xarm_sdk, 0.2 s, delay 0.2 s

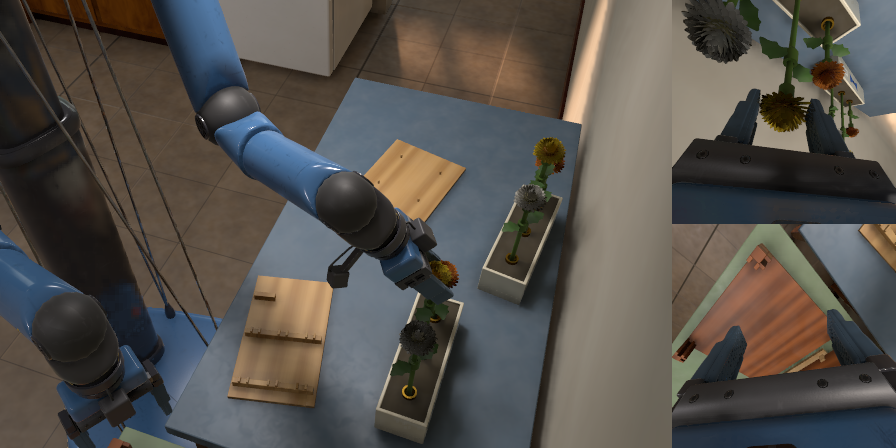R 439 -217 210, 7 0 -100, 20 98 2, 94. L 626 207 275, 38 46 -81, -78 62 -1, 53. Base. Camera 905 -324 1048, -44 50 -75, 75 66 0
right.set_servo_cartesian([438.6, -216.7, 209.8, 179.1, 4.0, 168.5])
right.set_gripper_position(850)
left.set_servo_cartesian([625.6, 206.9, 275.5, -179.1, 36.2, -127.9])
left.set_gripper_position(483)
base.move(0.0, 0.0, 0.0)

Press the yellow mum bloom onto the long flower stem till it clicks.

right.set_servo_cartesian([440.7, -216.0, 209.7, 179.2, 3.9, 168.5])
left.set_servo_cartesian([626.9, 208.9, 274.3, -180.0, 35.0, -128.4])
left.set_gripper_position(647)
base.move(0.1, -0.1, 0.0)
